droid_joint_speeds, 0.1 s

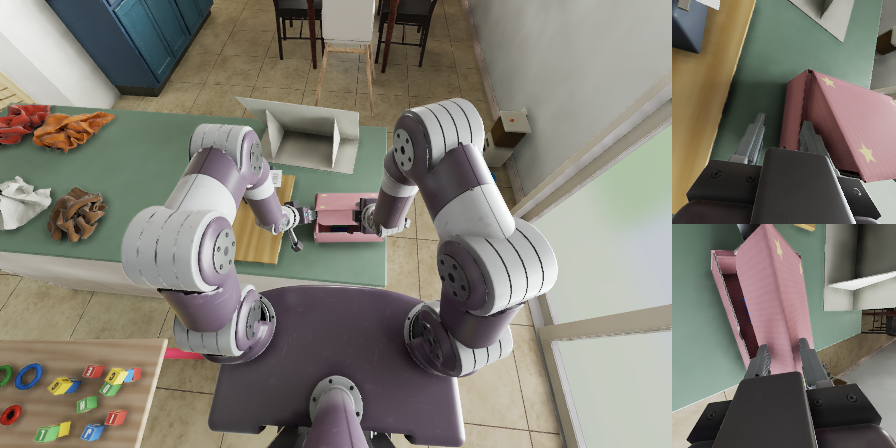R joints -22 21 42 117 2 -36 -76, 416 -52 145, 55 20 -81, 82 3 57, 42. L joints -2 20 65 94 -24 -34 32, 432 127 82, 52 -24 -82, 3 -95 30, 50. Torso joints 763. Base. Head 3 62. Camera 2 4 840, 47 2 -88, 5 -100 0

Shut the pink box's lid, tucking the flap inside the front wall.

[-0.02, 0.23, 0.49, -0.10, 0.00, -1.12, -0.08, 0.55, 0.00, 0.00, 0.00, 0.00, 0.00, 0.00, 0.00, 0.47, 0.000, 0.000, 0.000, 0.00, 0.00, 0.00]
